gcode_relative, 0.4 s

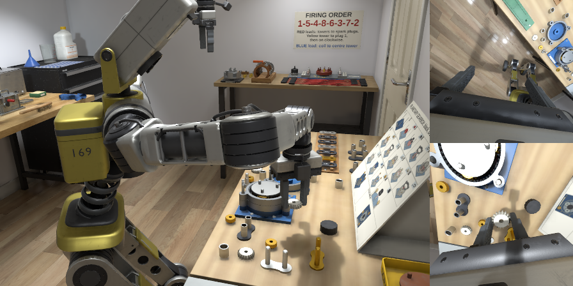R 420 -231 911, 0 0 -100, 100 -1 0, 38. L 338 340 1230, 0 0 -100, 0 -100 0, 110. Base. Camera 54 -972 1366, 21 91 -35, 97 -24 -3

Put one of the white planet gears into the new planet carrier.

T1 G91 G1 X1.9 Y47.2 Z42.5 A0.1 B-0.1 C-0.5 S32.2
